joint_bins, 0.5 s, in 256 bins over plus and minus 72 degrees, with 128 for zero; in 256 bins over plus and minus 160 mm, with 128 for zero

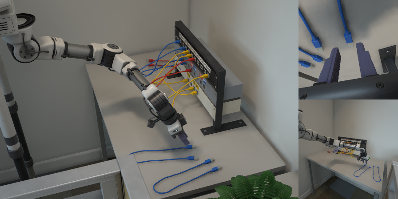R joints -10 69 93 89 -43 -77 -72, 771 -346 54, 45 -10 -89, 20 98 -1, 28. Torso joints 680. Base. Camera 298 -1448 1111, 23 78 -58, 95 -31 -4

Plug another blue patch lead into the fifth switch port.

127 124 136 126 144 139 123 66 127 128 128 128
